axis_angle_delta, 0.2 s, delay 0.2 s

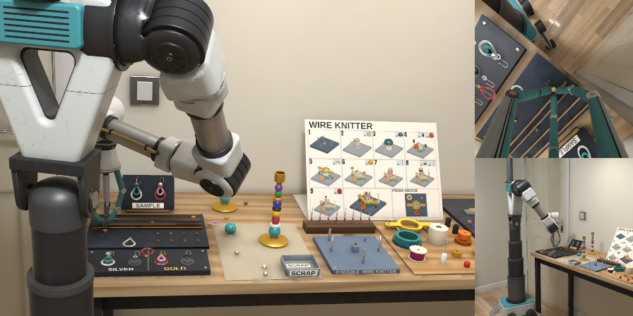R 415 56 40, -1 0 -100, 91 41 -1, 10, tips 0 -12 200, 10 5 199, -10 6 199. Base. Camera -911 -409 720, 94 9 -33, 12 -99 7

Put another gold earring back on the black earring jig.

position: 0.0 -0.1 -1.2; gripper: 1.0; thumb: 0.0 0.0 0.0; index: 0.0 0.0 0.0; middle: 0.0 0.0 0.0
base: 0.0 0.0 0.0
